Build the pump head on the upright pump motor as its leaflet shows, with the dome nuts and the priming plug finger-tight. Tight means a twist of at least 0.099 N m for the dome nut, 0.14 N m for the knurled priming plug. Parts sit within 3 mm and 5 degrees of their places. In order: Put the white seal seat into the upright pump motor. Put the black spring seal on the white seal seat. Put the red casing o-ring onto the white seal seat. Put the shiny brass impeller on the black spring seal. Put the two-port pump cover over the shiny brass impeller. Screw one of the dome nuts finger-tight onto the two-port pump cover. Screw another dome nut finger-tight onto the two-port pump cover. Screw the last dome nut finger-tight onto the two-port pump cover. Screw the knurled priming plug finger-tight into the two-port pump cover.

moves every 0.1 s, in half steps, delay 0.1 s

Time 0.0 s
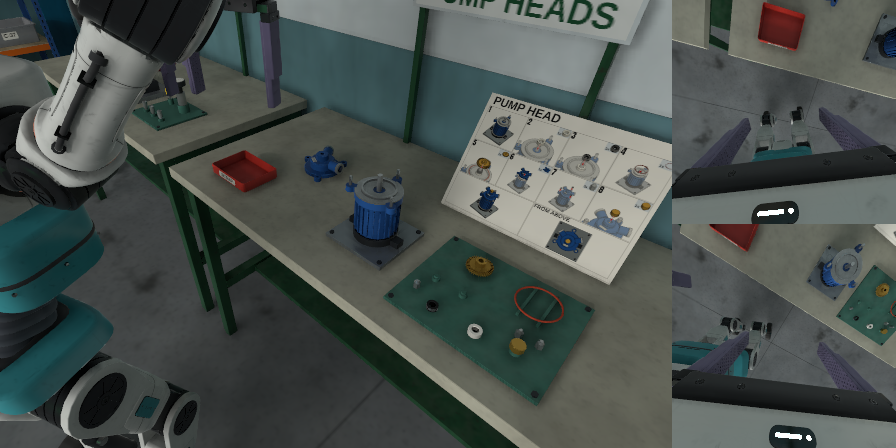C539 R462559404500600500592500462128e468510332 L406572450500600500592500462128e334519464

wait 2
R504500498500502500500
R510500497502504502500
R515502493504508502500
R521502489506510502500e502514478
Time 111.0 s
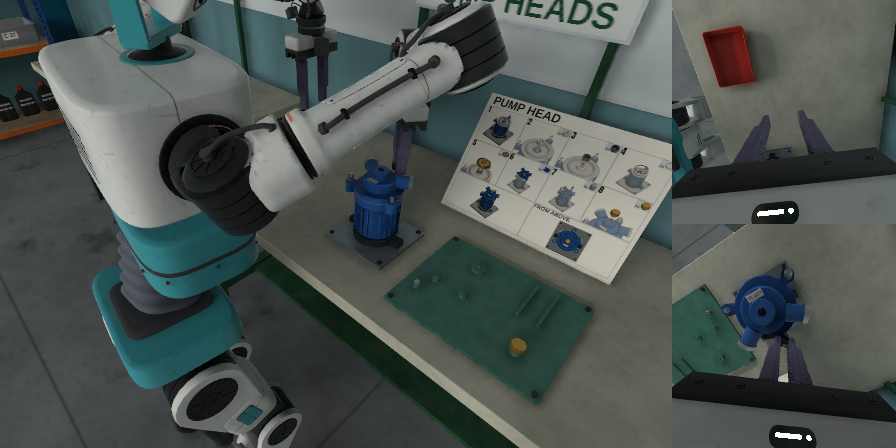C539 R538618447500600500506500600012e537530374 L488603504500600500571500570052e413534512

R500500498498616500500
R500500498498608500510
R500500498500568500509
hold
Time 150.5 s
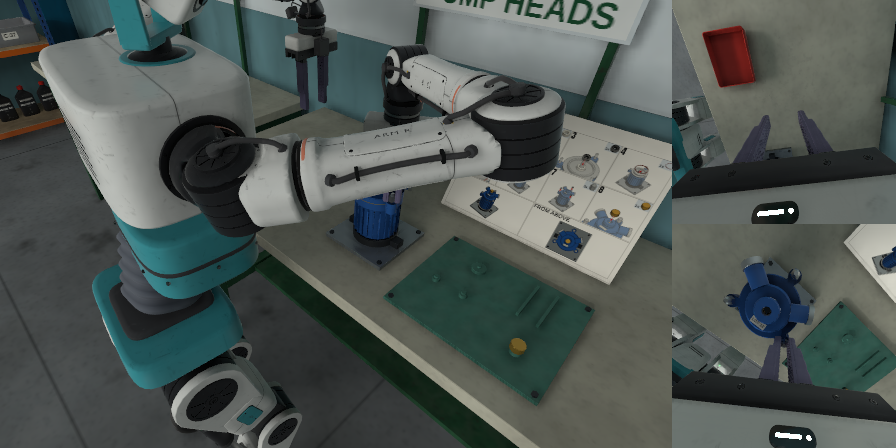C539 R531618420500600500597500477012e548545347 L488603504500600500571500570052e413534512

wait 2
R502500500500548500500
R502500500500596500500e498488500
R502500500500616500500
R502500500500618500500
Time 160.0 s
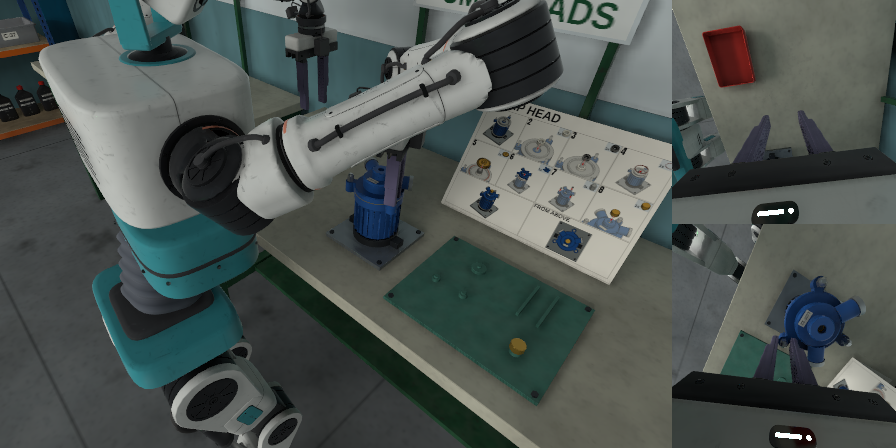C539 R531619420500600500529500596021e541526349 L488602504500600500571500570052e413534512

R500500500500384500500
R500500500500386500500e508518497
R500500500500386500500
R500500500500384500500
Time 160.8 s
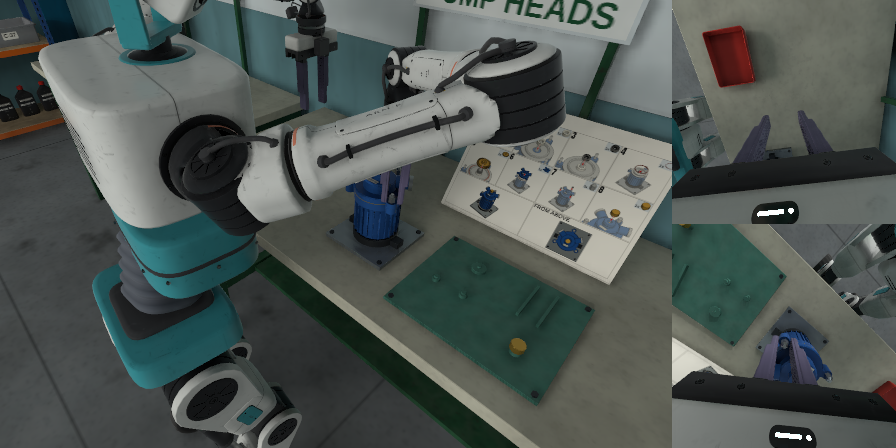C539 R531619419500600500400500501021e545536347 L488603504500600500571500570052e413534512

R500500500500384500500e504512500
R500500500500384500500
R500500500500384498500
R500502500500386500500e504514498
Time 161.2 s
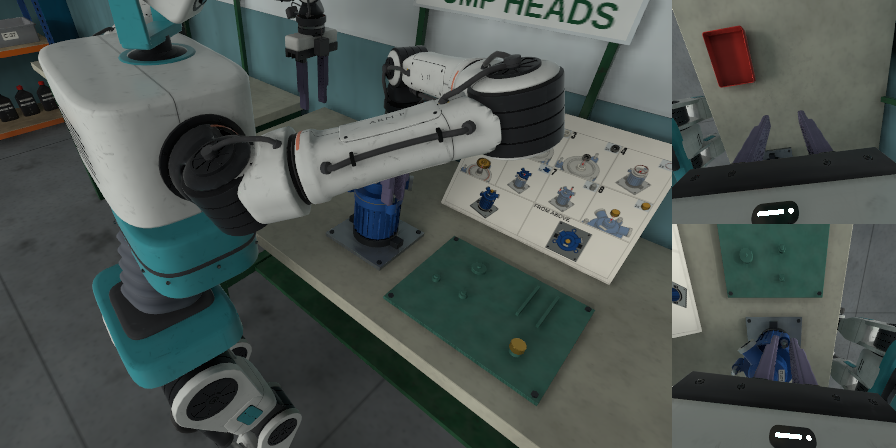C539 R531619419500600500435500424021e547540347 L488603504500600500571500570052e413534512

R500500500500384500500
R500500500498384500500
R500500500498384500500e502508502
R500500500500384500500
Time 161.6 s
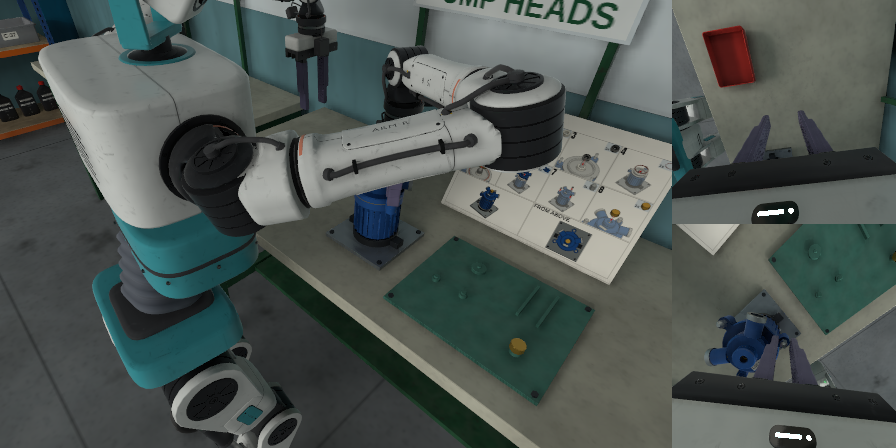C539 R531619419500600500516500401021e547542347 L488603504500600500571500570052e413534512

R500500500500384500500
R500500500500386500500e502508502
R500500500500386500500
R500500500500392498479
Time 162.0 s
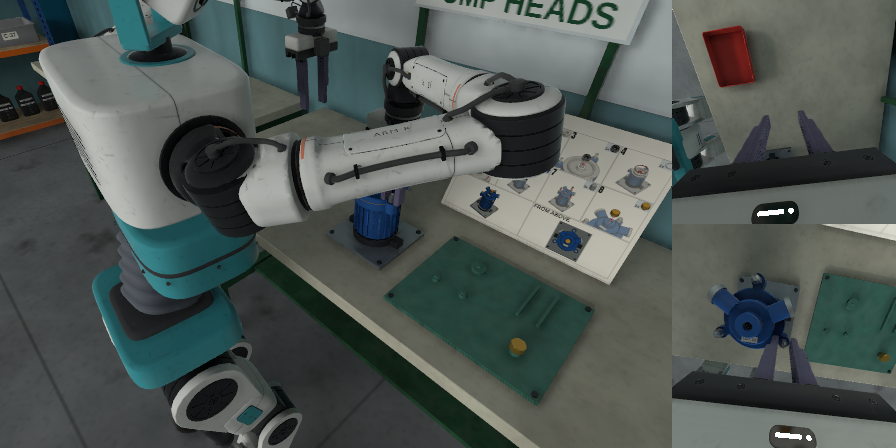C539 R531619420500600500586500448021e548545346 L488602504500600500571500570052e413534512

R500502500500432498500
R500500500500476500500
hold
hold
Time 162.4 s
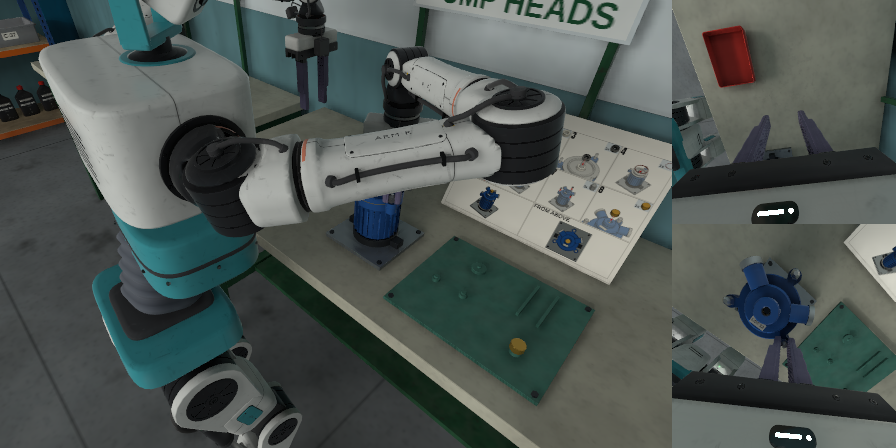C539 R531619420500600500597500477012e548546346 L488603504500600500571500570052e413534512

hold
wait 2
R502500500500546500500
R502500500500592500500e498488500
R502500500500610500500
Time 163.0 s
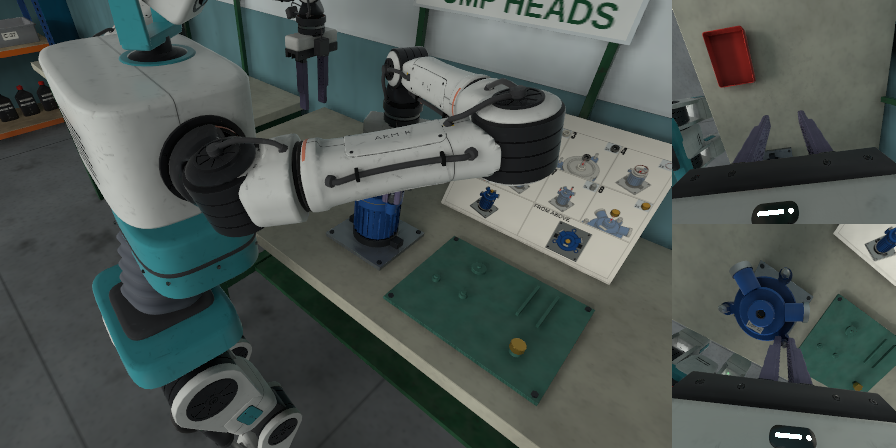C539 R531619420500600500584500446012e548545346 L488602504500600500571500570052e413534512

R502500500500612500500
R502500500500612500500e496486502
R502500500500610500500
R502500500500610500500
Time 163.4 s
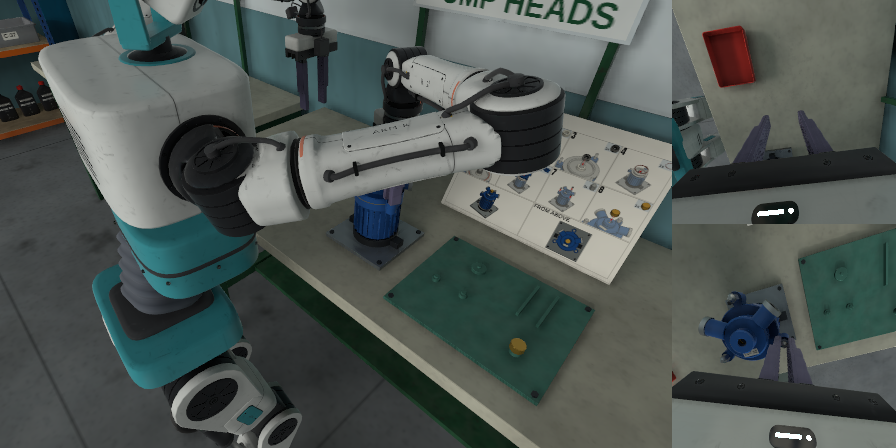C539 R531619420500600500517500401012e547542347 L488603504500600500571500570052e413534512

R502500500500610500500e496484500
R502500500500612500500
R502500500500612500500
R502500498500610500500
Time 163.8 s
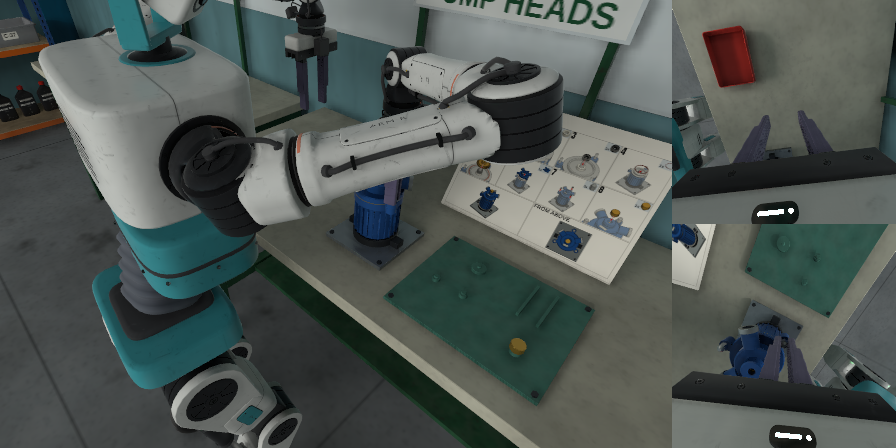C539 R531619420500600500438500421012e546540347 L488603504500600500571500570052e413534512

R502500498502610500500e494482500
R502500498500610500500
R502500500500610500500
R502500500500612500500
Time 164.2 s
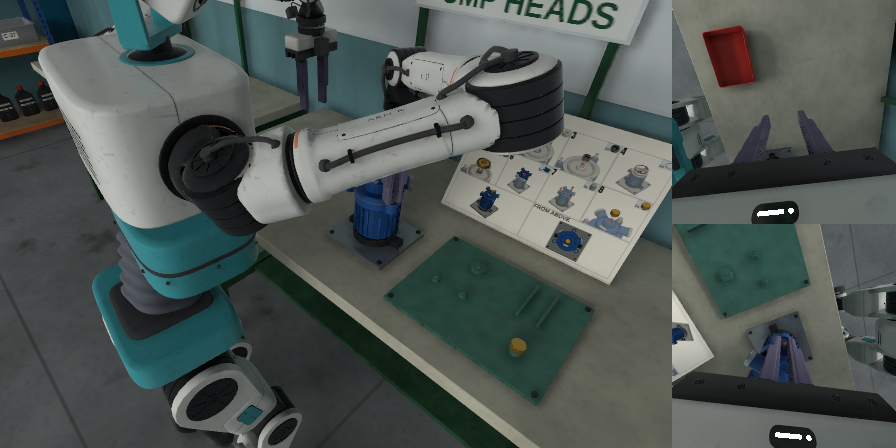C539 R531619420500600500400500492012e546537347 L488603504500600500571500570052e413534512

R502500498500612500500e492478503
R502500498500610500500
R502500498500610500500
R502500500500610500500
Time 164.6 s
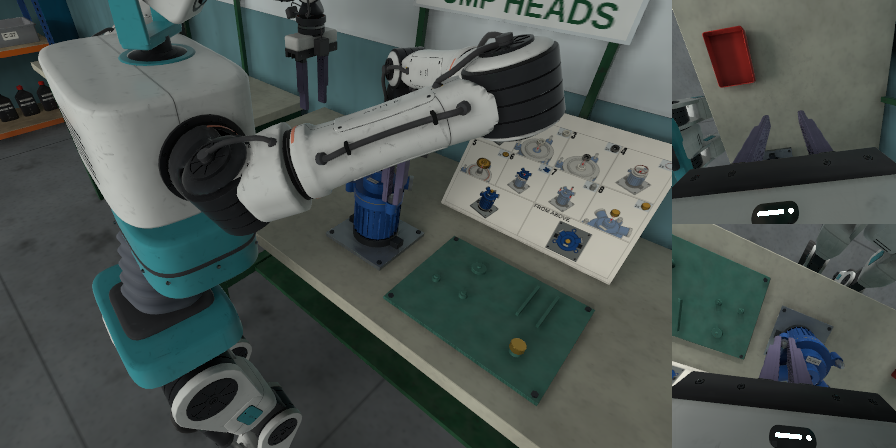C539 R531619420500600500427500568012e544533348 L488603504500600500571500570052e413534512

R502500500500606500500
R502500500500592500500e492480505
R502500498500578500500
R502500500500572500500
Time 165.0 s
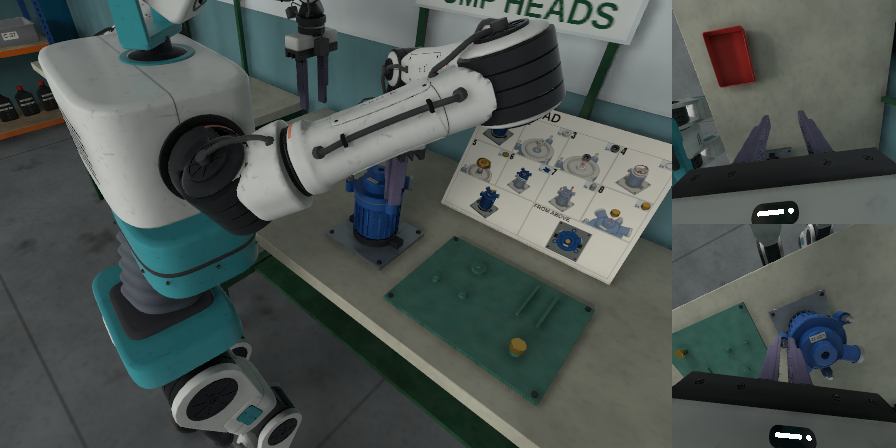C539 R531619420500600500488500599012e543530348 L488603504500600500571500570052e413534512

R502500500500570500500
R500500500500570500500
R500500500500566500500
R500500500500542500500
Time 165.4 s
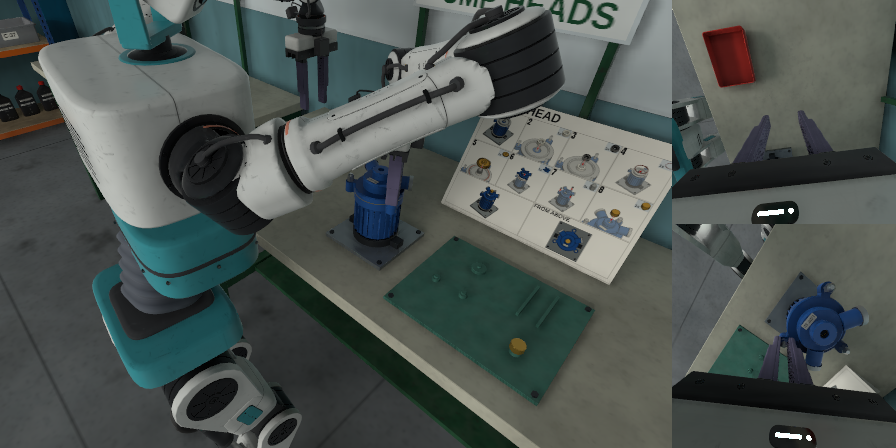C539 R531619420500600500538500592014e542528349 L488603504500600500571500570052e413534512

R500500500500516500500
hold
hold
R500500500500500500510
R500500500500500500507
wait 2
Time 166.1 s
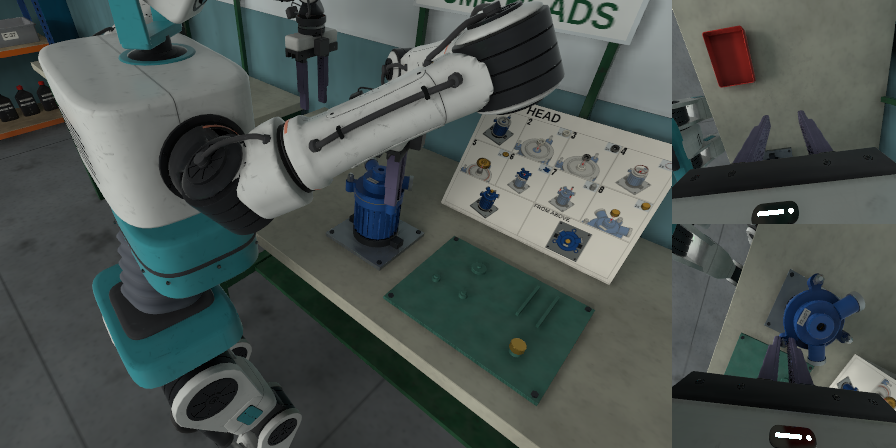C539 R531619419500600500544500590014e542527349 L488603504500600500571500570052e413534512

hold
hold
R500486500
R500460498
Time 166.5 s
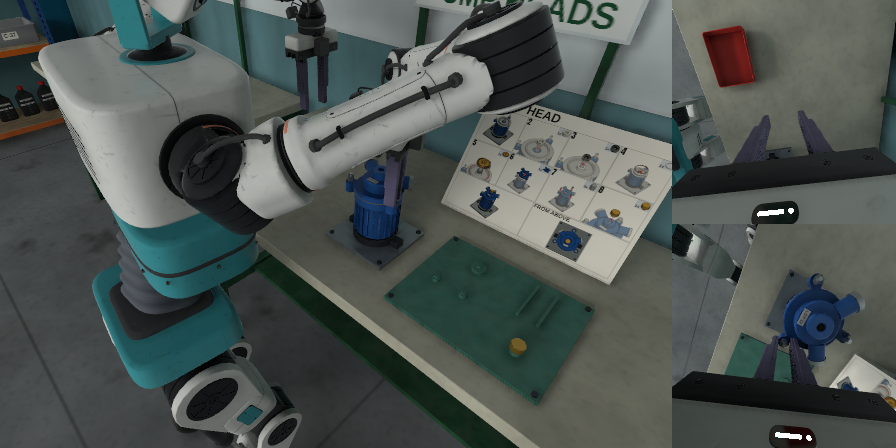C539 R531619419500600500544500590021e541527349 L488603504500600500571500570052e413534512

R509450489500494500500e489480479
R520458473500482500500
R533480456500466500517
R544506441498444500500
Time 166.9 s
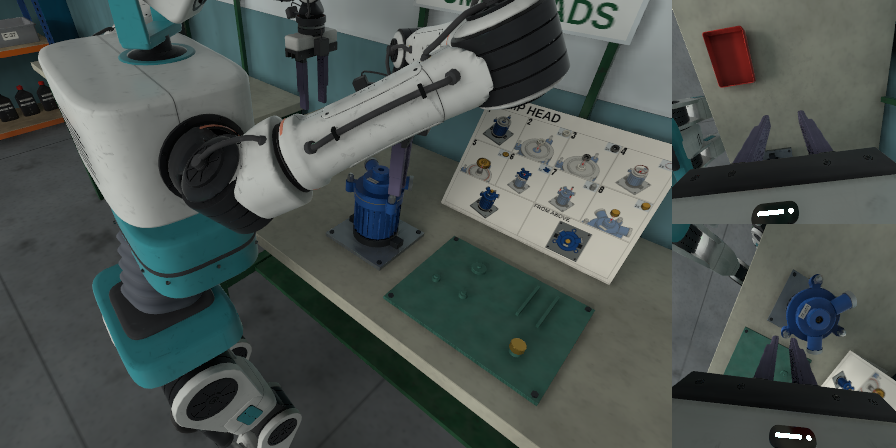C539 R534610416500600501536499593021e540525340 L488603504500600500571500570052e413534512

R549522435498430500500
R549528435498424500500
R549530437500422500500
R548530439500422500500e496536442
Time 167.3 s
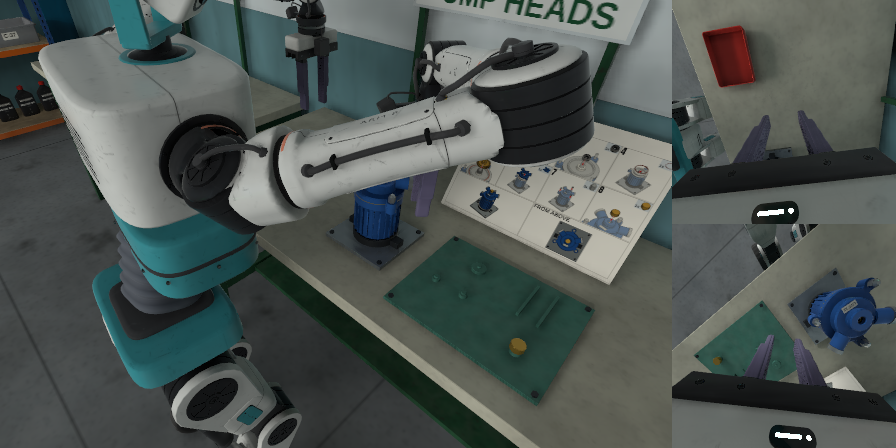C539 R544614402500600500484500599038e542535326 L488603504500600500571500570052e413534512

R547530437498422498500e492532445
R546530439500422498500e492542447
R546532439500420498500e492552447
R548532439498420498500
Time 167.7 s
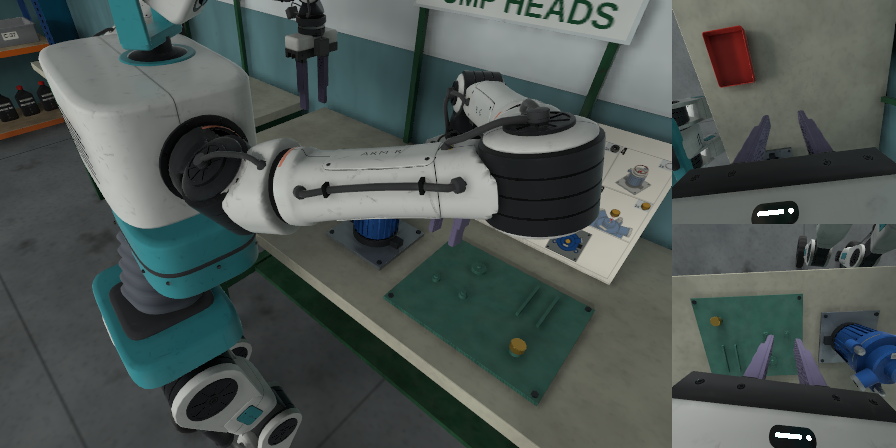C539 R555621388500600501432499573038e540545313 L488603504500600500571500570052e413534512

R548530439498422498500
R548530439498422500500
R549530437500422500500
R547532437500422500500
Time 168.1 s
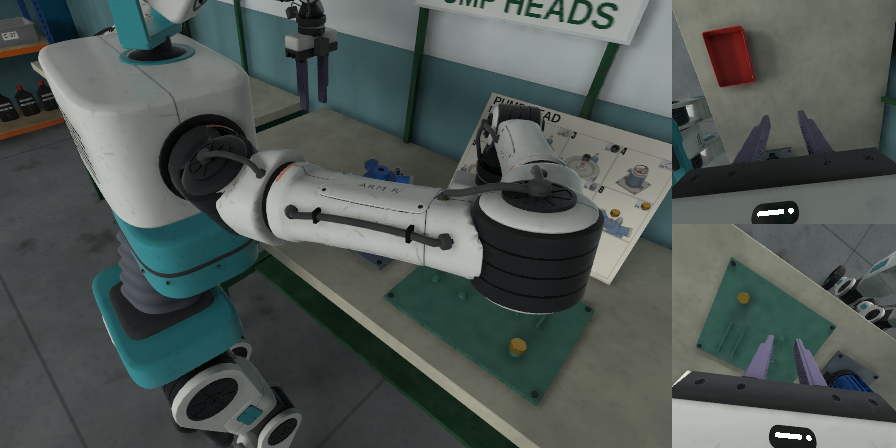C539 R565628375500600500403500523038e537552305 L488603504500600500571500570052e413534512

R548532439500422498500
R549532437498420498500
R549536437498432498500
R546544439500452500500
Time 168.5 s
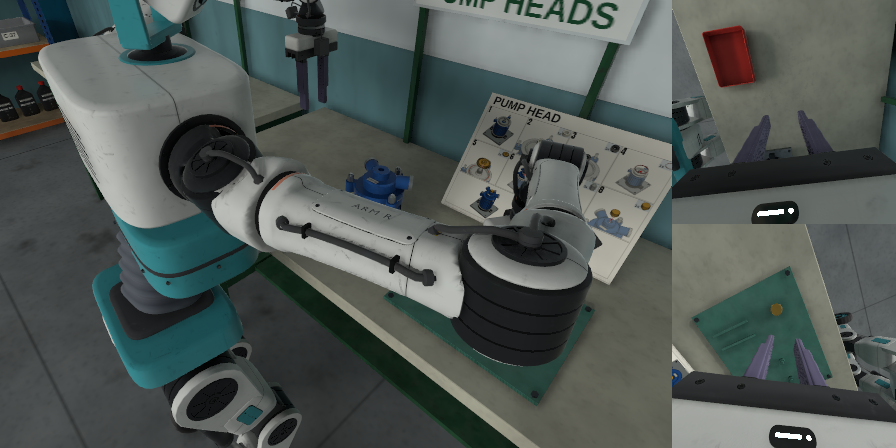C539 R576635361500600500406500465038e533556299 L488603504500600500571500570052e413534512

R535546454500472500500
R518542477498486498500
R504530494498496498500
hold
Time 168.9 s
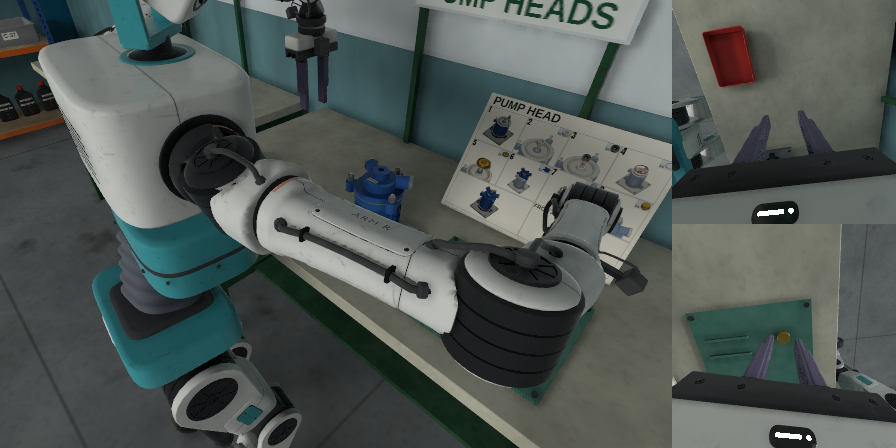C539 R582644353500600500414500448038e533558299 L488603504500600500571500570052e413534512

hold
R500500500
hold
R502508502
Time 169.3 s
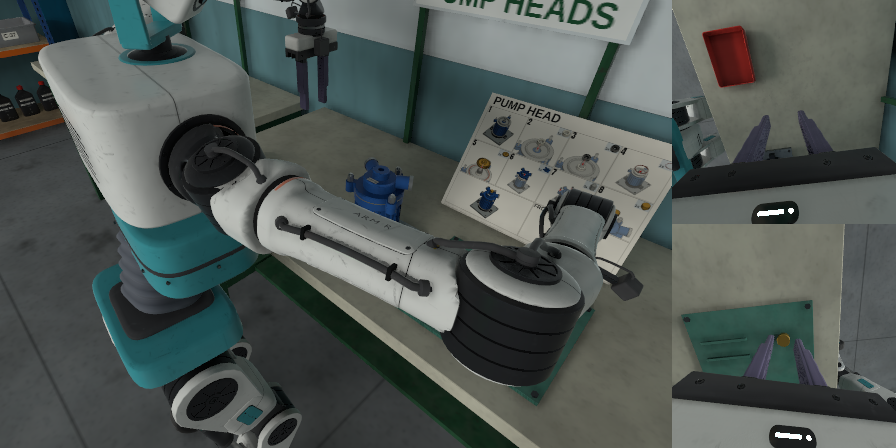C539 R582645353500600500414500449038e533558299 L488603504500600500571500570052e413534512

R502522502
R502530502
R500526502
R500516502
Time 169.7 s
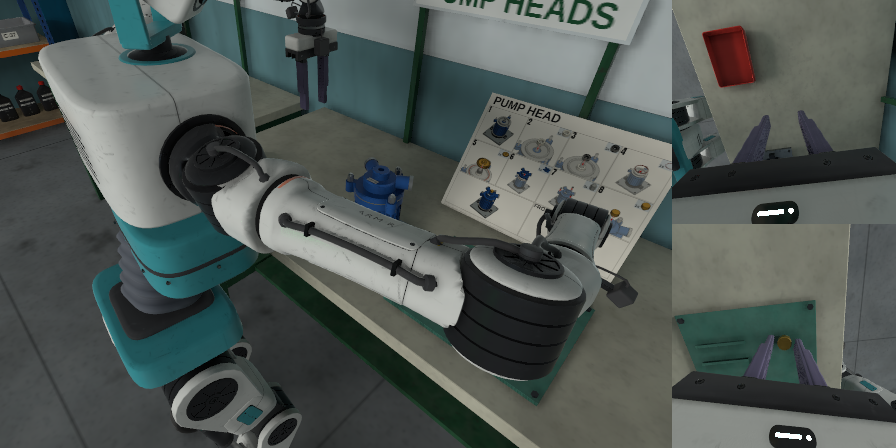C539 R582650354500600500414500449038e534559300 L488603504500600500571500570052e413534512

R500506500
hold
R500500500500500500462
hold
hold
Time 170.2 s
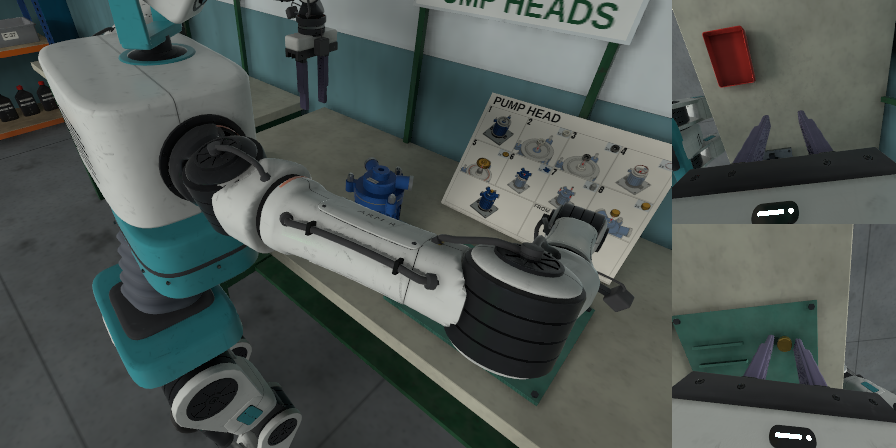C539 R582651354500600500414500449038e535559301 L488603504500600500571500570052e413534512

hold
hold
hold
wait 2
R500474502
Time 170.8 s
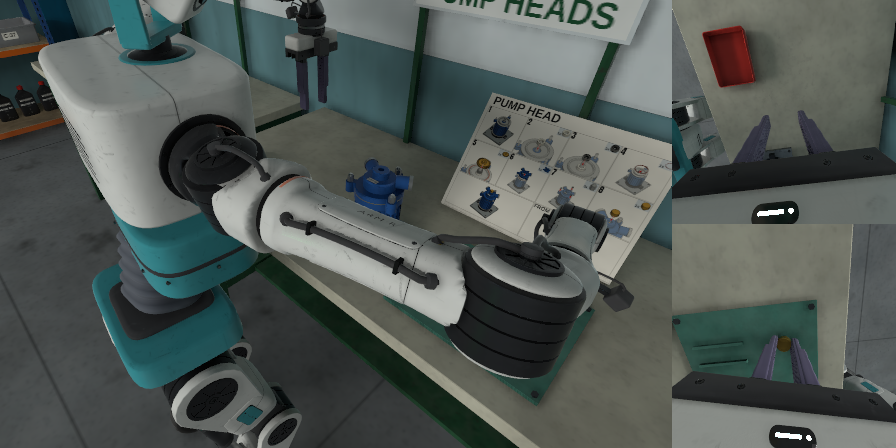C539 R582651354500600500414500449025e535559301 L488603504500600500571500570052e413534512

R496448506500496500500
R482434525500486500500
R469434546500474502500
R457440563500454502500
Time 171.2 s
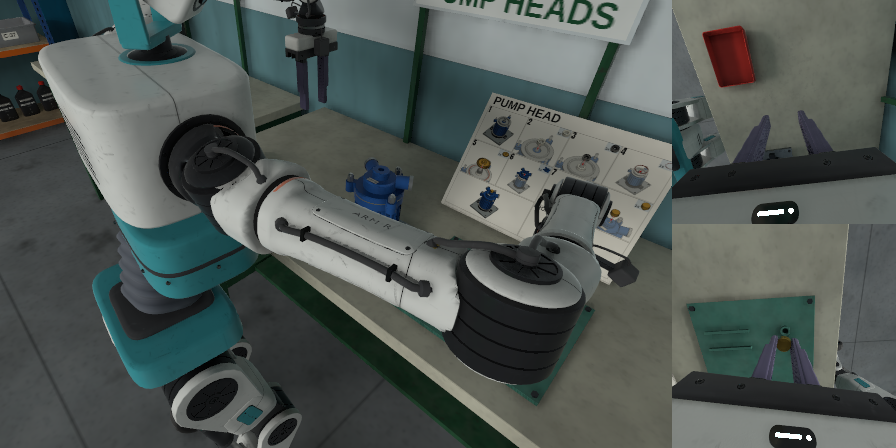C539 R578638359500600500420500440025e534557300 L488603504500600500571500570052e413534512

R451446573500438500500
R446454576500430500500
R446456576500426502500
R446458578500424502500
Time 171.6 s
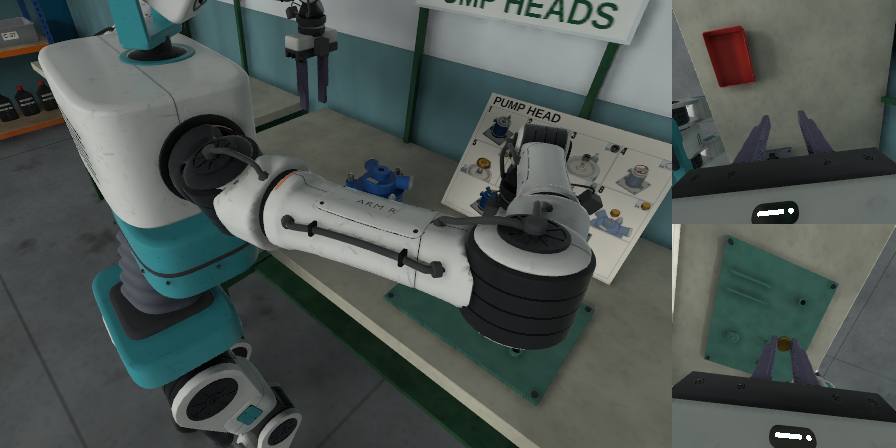C539 R567628375500600500460500409025e538553306 L488603504500600500571500570052e413534512

R448458579500426500500e523468550
R446458576500426500500e522466558
R446456576500426502500e520466560
R448458577500426502500
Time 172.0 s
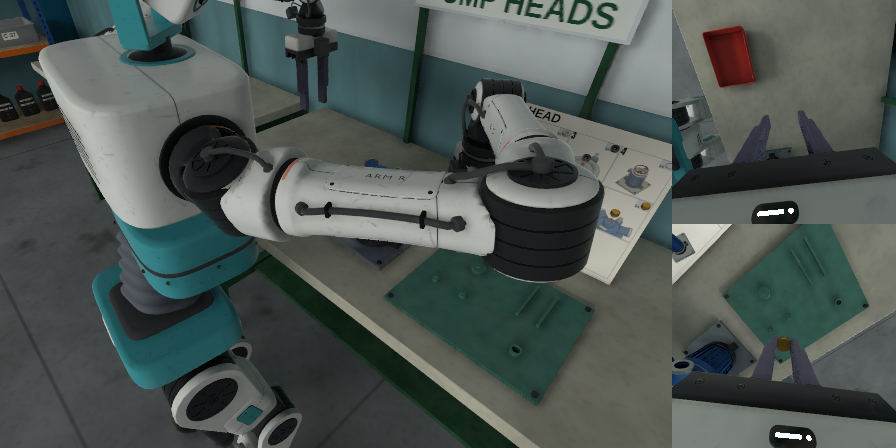C539 R557620390500600500508500400025e542548315 L488603504500600500571500570052e413534512

R448458577500426500500
R446458578500426500500
R446458578502426502500
R446460576502426502500e503472574
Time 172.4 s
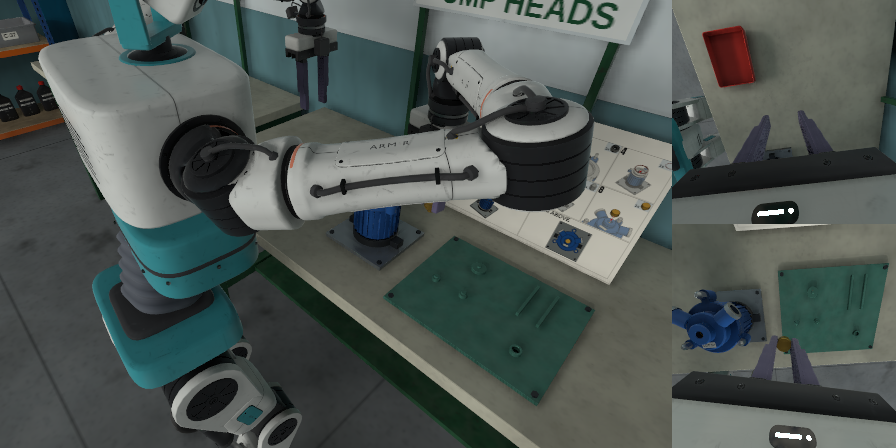C539 R544609409500600500566500425025e546541334 L488603504500600500571500570052e413534512

R446462578500426500500e499470578
R446460580500430498500e496476584
R446464578502440500500e492480582
R453474571502458502500e489484573
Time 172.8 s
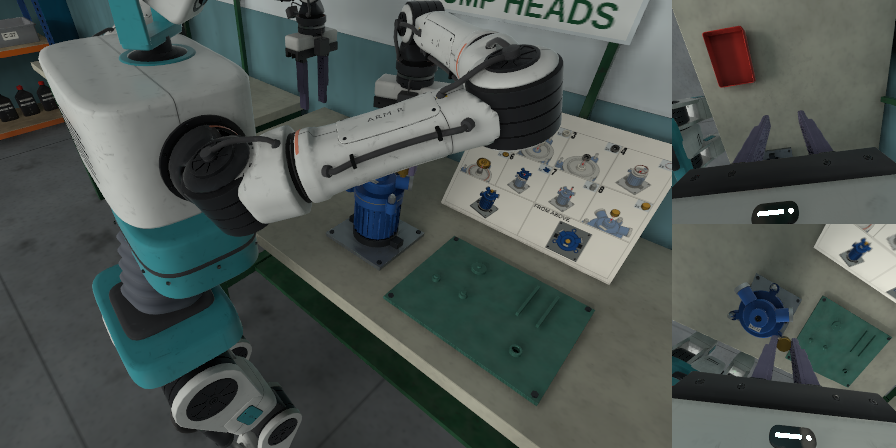C539 R532601426500600499595499468025e545535352 L488602504500600500571500570052e413534512

R460484559502476500500
R473504538502488500500
R487518519
R497516508500500500500
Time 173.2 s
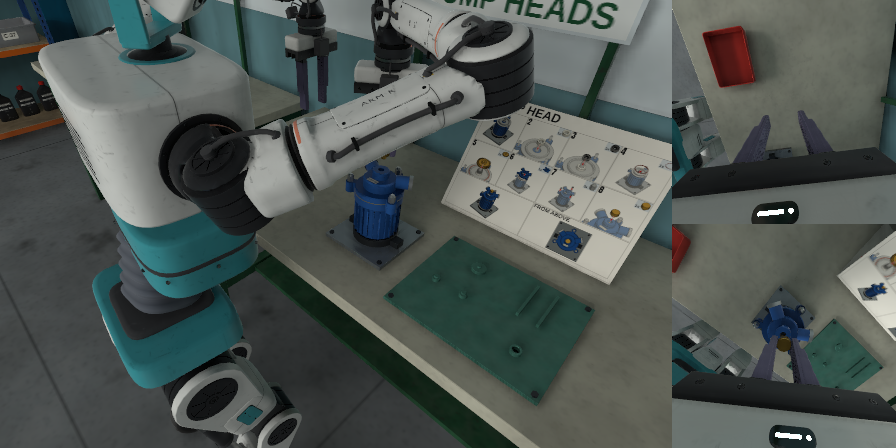C539 R526601435500600500598500479025e543535362 L488603504500600500571500570052e413534512

hold
R500500500
hold
R500500498
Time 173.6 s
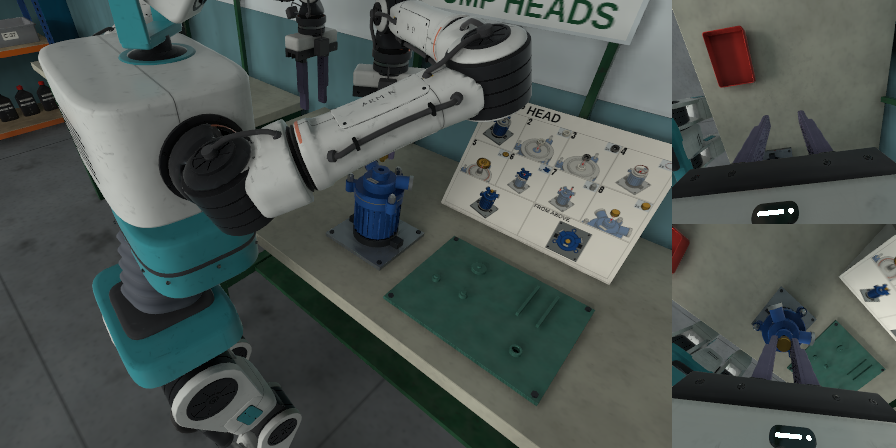C539 R526602436500600500598500479025e543535362 L488603504500600500571500570052e413534512

R500508498
R500518498
R500520498
R500516498
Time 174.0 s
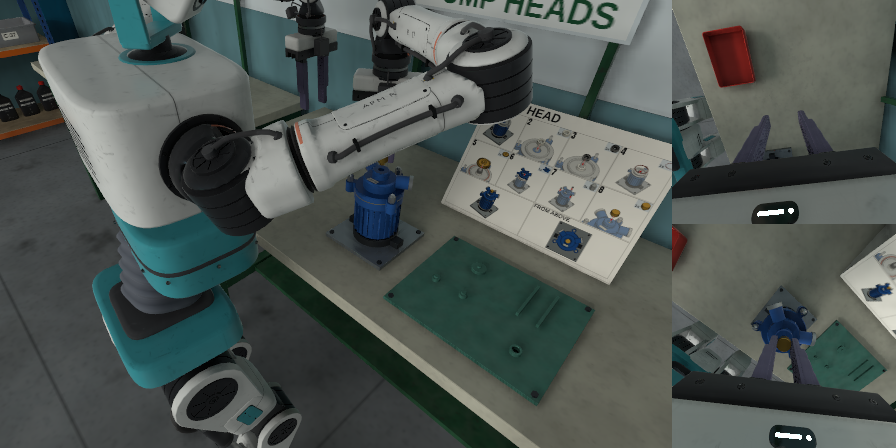C539 R526605435500600500598500479025e544536362 L488603504500600500571500570052e413534512

R500514500500502500500
R500512500
R500508500
R500504498
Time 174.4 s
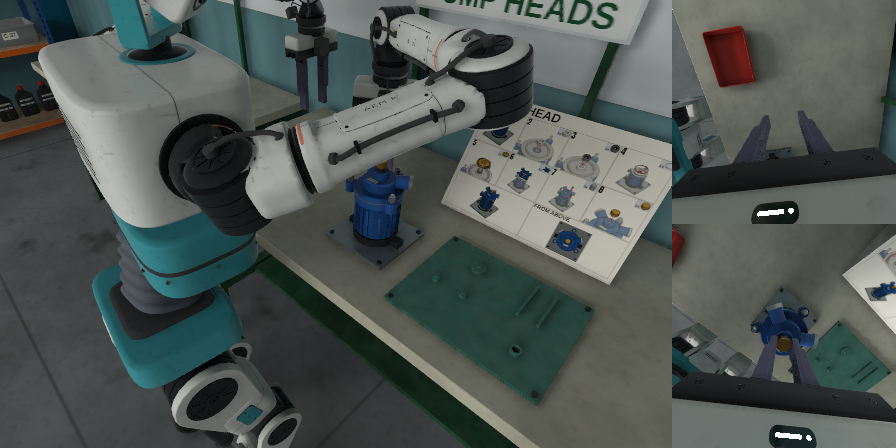C539 R526607435499600500598501478025e544537362 L488603504500600500571500570052e413534512

hold
R500504498
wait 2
R500504498500548500500
R500504498500596500500e492480499
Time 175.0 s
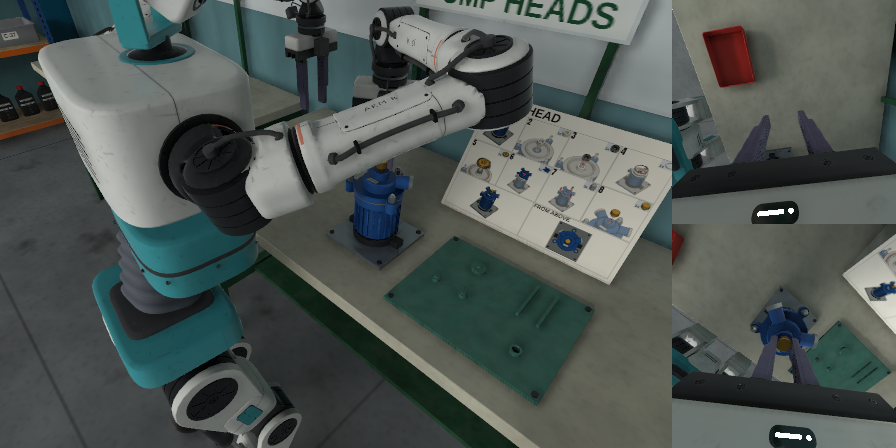C539 R526607435500600500594500465025e544537362 L488603504500600500571500570052e413534512

R500504498500614500500
R500504498500616500500
R500504498500618500500e492480501
R498504498500618502500
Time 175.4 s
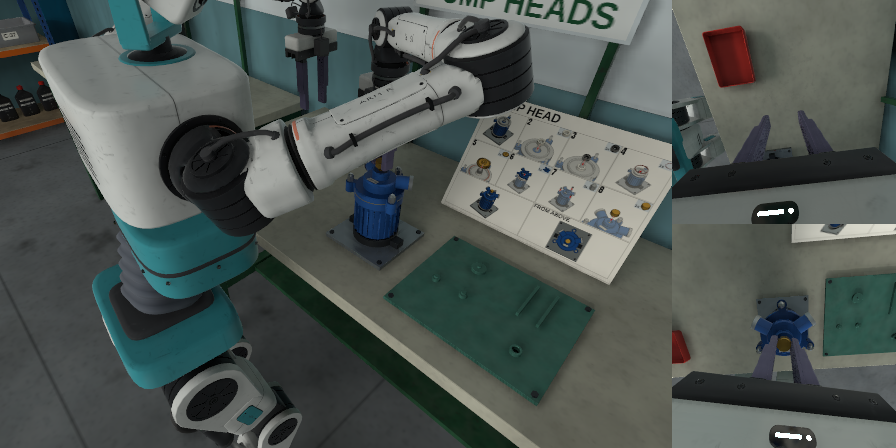C539 R526607435500600500535500406025e542532362 L488603504500600500571500570052e413534512

R498504498500616502500e490478499
R498504498500616502500
R498504498500618502500
R498504498500618500500e486474501
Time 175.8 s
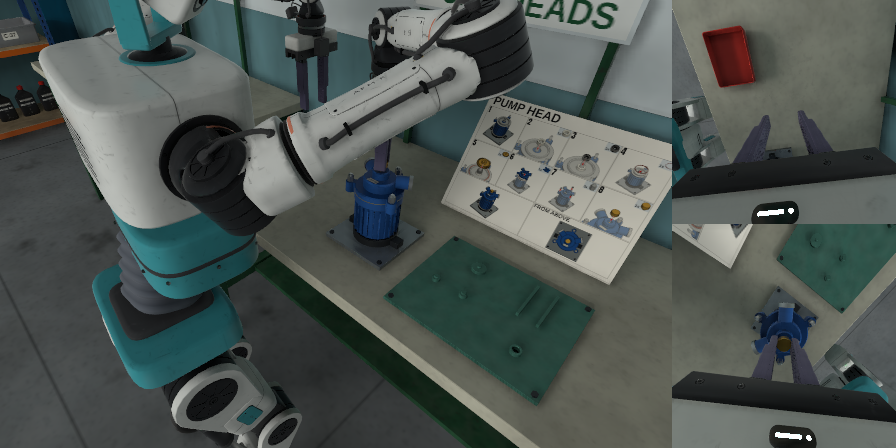C539 R526607435500600500460500408025e541529362 L488603504500600500571500570052e413534512

R498504498500616500500
R498504500500616502500
R498504500500618502500e484472505
R498504500500618500500
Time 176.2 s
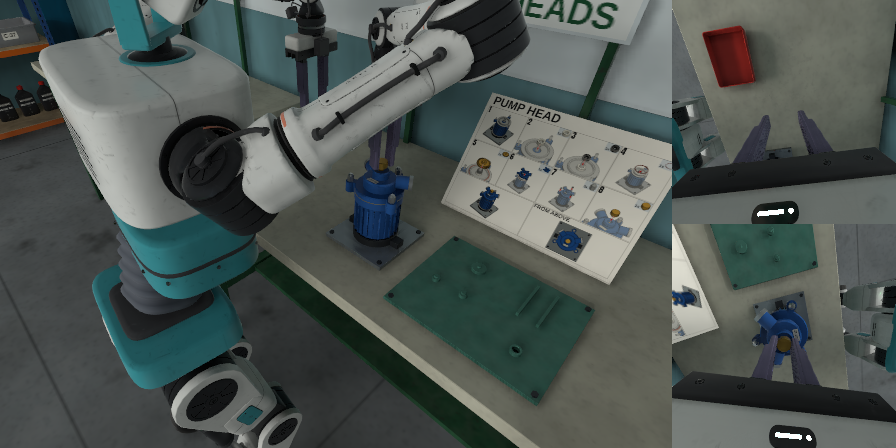C539 R526607435500600500402500483025e537522363 L488602504500600500571500570052e413534512

R498504500500616500500
R498504500500616500500e477472506
R498504500500616500500
R498502500500616500500
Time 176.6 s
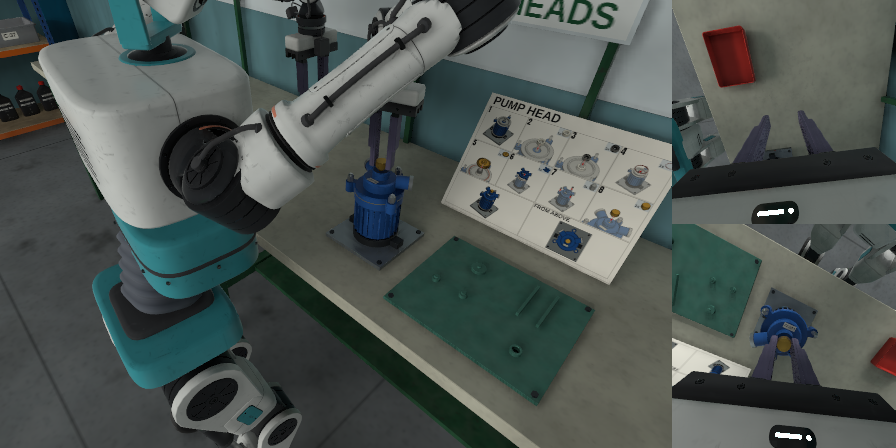C539 R526607435500600500424500565025e532516364 L488603504500600500571500570052e413534512

R498502500502616500500e488486505
R498502500502616500500e500498500
R500502500502614502500e502502500
R500502500502614502500e500500502
